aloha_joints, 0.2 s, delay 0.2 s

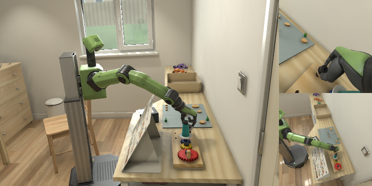R joints -53 127 58 31 131, 579 -564 95, 1 3 -100, 100 -5 1, 16, tips 15 26 124, 15 70 126, 6 45 69, -11 41 61. Torso joints 540. Base. Camera 119 -1747 737, 14 94 -32, 98 -17 -6
[-0.917, 2.218, 1.019, 0.543, 2.280, 0.17, 0.015, 0.026, 0.124, 0.015, 0.070, 0.126, 0.006, 0.045, 0.069, -0.011, 0.041, 0.061, 0.540, 0.000, 0.000, 0.000]

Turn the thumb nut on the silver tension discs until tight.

[-0.917, 2.219, 1.020, 0.540, 2.281, 0.07, -0.003, 0.033, 0.124, 0.033, 0.063, 0.126, 0.006, 0.045, 0.069, -0.011, 0.041, 0.062, 0.540, 0.000, 0.000, 0.000]
